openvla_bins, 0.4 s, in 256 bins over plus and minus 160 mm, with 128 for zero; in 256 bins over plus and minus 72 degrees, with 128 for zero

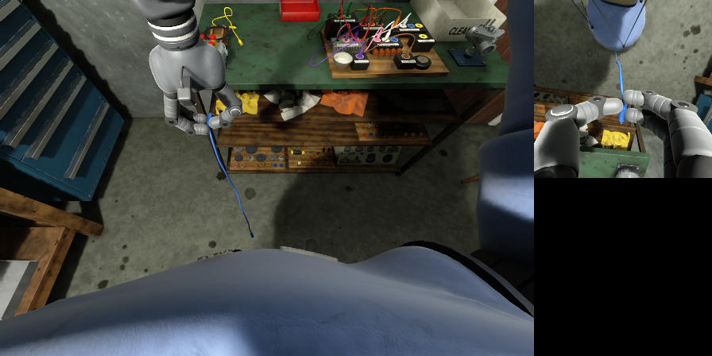R -123 -111 440, -1 47 88, -100 8 -5, 0, tips 0 -12 159, 15 8 160, -15 13 161. Base. Head 0 62. Camera 1346, 0 -47 -88

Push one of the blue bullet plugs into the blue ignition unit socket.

128 117 107 128 128 128 0 128 128 128 128 128 128 128 128 128 128 128 128 128 128
